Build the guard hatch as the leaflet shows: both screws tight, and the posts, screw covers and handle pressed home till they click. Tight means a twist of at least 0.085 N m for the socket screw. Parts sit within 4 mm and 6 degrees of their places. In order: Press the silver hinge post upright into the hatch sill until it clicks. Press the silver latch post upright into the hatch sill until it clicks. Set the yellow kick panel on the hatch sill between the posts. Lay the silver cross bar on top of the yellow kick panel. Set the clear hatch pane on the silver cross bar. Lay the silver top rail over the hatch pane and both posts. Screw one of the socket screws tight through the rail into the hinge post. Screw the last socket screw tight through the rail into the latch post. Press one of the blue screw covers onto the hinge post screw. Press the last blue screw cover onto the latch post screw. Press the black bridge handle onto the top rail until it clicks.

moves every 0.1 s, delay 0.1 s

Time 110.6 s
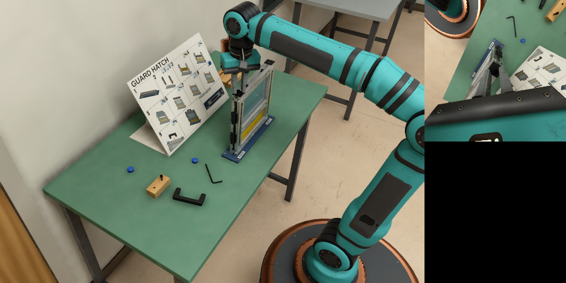C542 R526671498500600500409500459018

R501499499500426500500
R501499499500427501500
R501499499500427501500
R501499499500427501500
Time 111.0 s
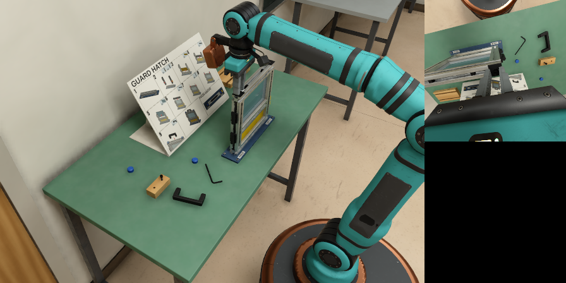C542 R526671498500600500464500407018

R501499500500426500500
R501499500500426500500
R501499500500426500500
R501499499500427500500
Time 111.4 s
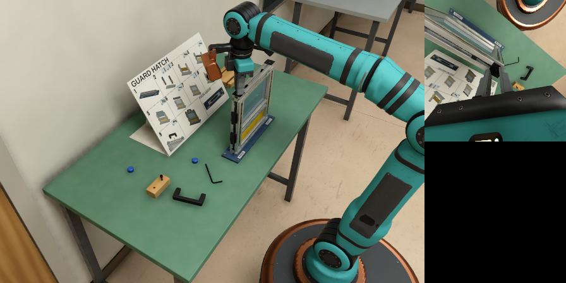C542 R526671498500600500541500409018

R501499499500427500500
R501499499500427500500
R500499499500426500500
R500499499500426500500
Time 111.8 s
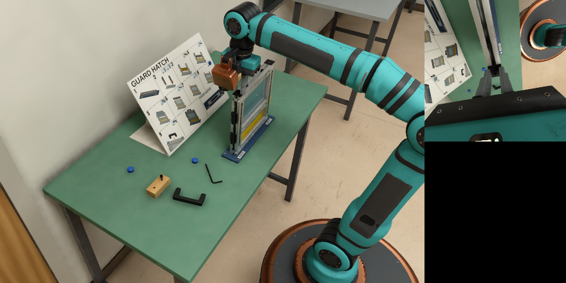C542 R526671498500600500593500464018

R501498499500426499500
R501498500500427499500
R501499500500430499500
R501499500500448500500
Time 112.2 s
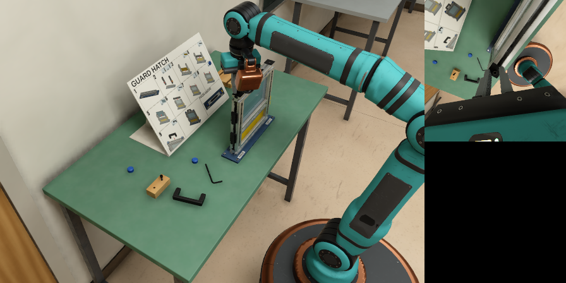C542 R526671498500600500592500539018

hold
R501499499
hold
hold
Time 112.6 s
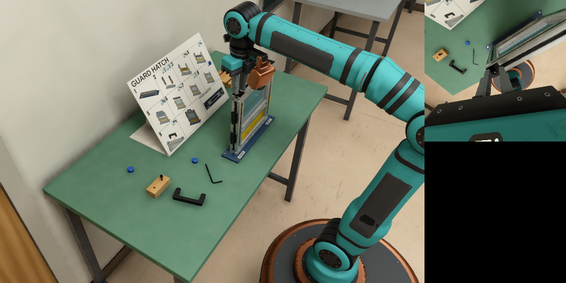C542 R526671498500600500578500562018

hold
R501499499500500500482
hold
R501499500
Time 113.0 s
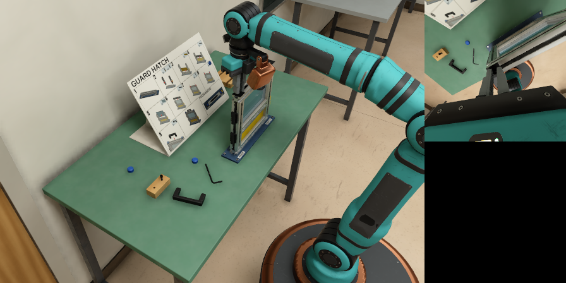C542 R526671498500600500578500562009

hold
R501499500500504500500
R501501500500522500500
R500503500500543500500
R500503500500560500500
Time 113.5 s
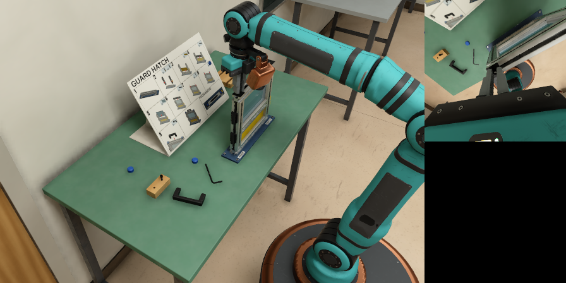C542 R526671498500600500584500554009

R500503500500568500500
R500503500500572500500
R501503500500573500500
R501503499500574500500
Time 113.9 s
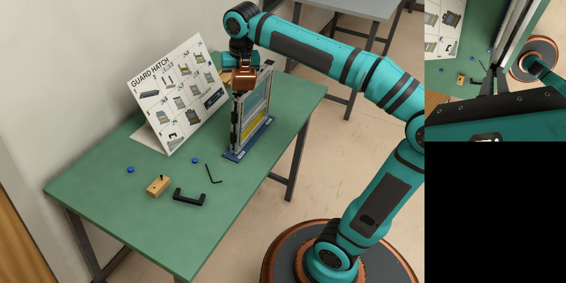C542 R526671498500600500599500487009

R501503499500574500500
R501503500501574500500
R501503500501574500500
R501503500501574500500
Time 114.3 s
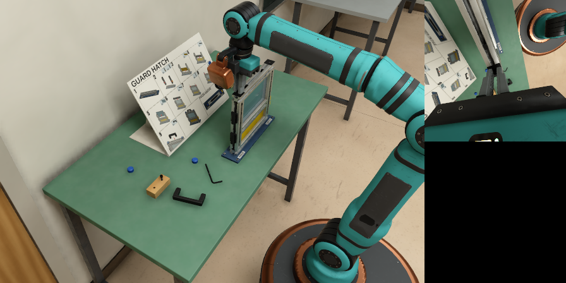C542 R526671498500600500561500421009

R501503500500574500500
R500503500500574500500
R500503500500574500500
R500503500501574500500
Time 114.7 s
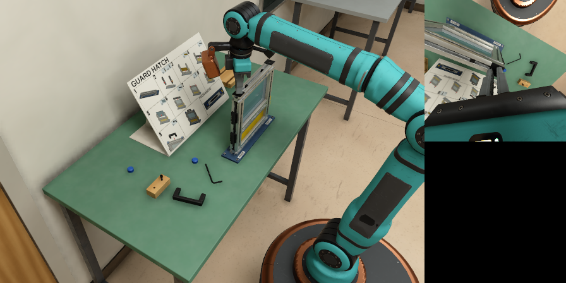C542 R526671498500600499488499401009

R501503499501574500500
R501503499501574500500
R501503500501574500500
R501503500500574500500
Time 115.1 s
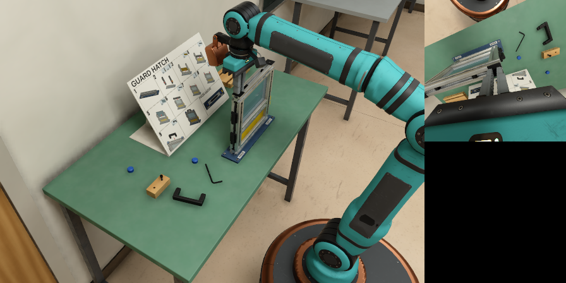C542 R526671498500600500421500438009

R501503500500574500500
R501503500500574500500
R501503500500574500500
R500503500500574499500
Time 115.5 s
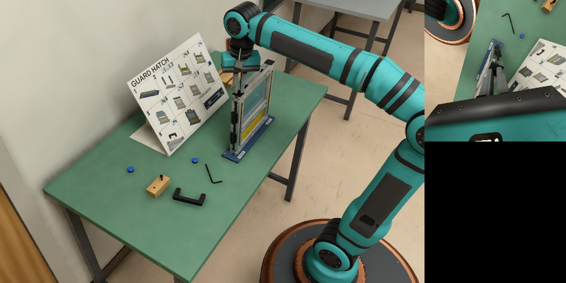C542 R526671498500600500401500511009

R500503500500574499500
R500503500500574499500
R501503499500574500500
R501504499500574500500
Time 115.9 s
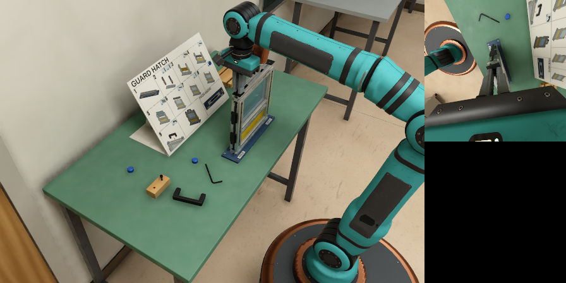C542 R526671498500600500438500578009

R501504499500574500500
R501504500500574500500
R501504500500571500500
R501504500500553500500
